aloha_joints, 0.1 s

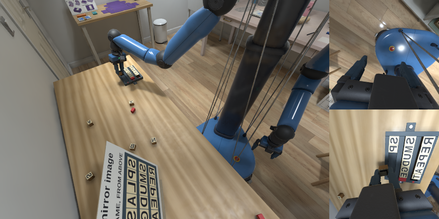R joints 89 32 78 9 -105 23, 128 -768 857, 15 -8 -98, -93 31 -17, 25. L joints -5 -40 100 0 -60 1, 133 211 576, 0 0 -100, -8 -100 0, 94. Torso joints 627. Base. Camera 703 -89 1448, -54 -33 -77, -46 88 -6
[-0.091, -0.693, 1.744, 0.000, -1.053, 0.009, 1.00, 1.545, 0.558, 1.363, 0.157, -1.830, 0.401, 0.26, 0.627, 0.000, 0.000, 0.000]

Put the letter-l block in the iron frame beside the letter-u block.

[-0.090, -0.692, 1.743, -0.001, -1.054, 0.008, 1.00, 1.599, 0.579, 1.305, 0.167, -1.787, 0.512, 0.16, 0.627, 0.000, 0.000, 0.000]
